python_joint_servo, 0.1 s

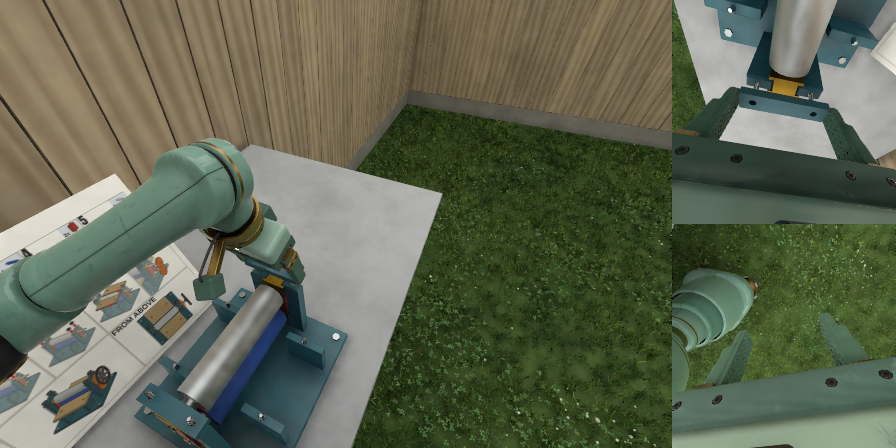R joints 110 92 -79 125 -130 139 -42, 321 -423 303, 1 1 -100, 39 -92 0, 76. L joints 67 24 -57 113 103 -130 87, 476 65 185, 27 -16 -95, 52 85 1, 94. Torso joints 323. Base. Head -6 43. Camera 154 -8 564, 73 -7 -68, -10 -100 0
right.servo_j([1.918, 1.614, -1.380, 2.181, -2.269, 2.433, -0.732])
right.gripper.move(0.076)
left.servo_j([1.161, 0.413, -1.000, 1.968, 1.793, -2.271, 1.516])
left.gripper.move(0.094)
torso.move(0.323)
base.move(0.000, 0.000, 0.000)
head.move(-0.097, 0.752)

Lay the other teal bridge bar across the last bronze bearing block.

right.servo_j([1.918, 1.614, -1.379, 2.182, -2.269, 2.434, -0.731])
left.servo_j([1.145, 0.414, -1.000, 1.970, 1.773, -2.262, 1.505])
left.gripper.move(0.087)
base.move(0.000, 0.000, 0.001)
